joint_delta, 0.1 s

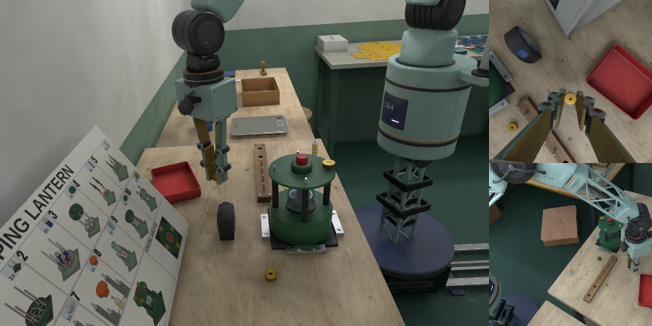R joints -16 53 84 0 44 -15, 890 247 70, -1 0 -100, 52 -86 -1, 23. Torso joints 233. Base. Camera 1050 998 525, -26 -83 -49, -94 33 -6

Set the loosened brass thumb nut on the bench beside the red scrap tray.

R500516508500470606498 B500500500
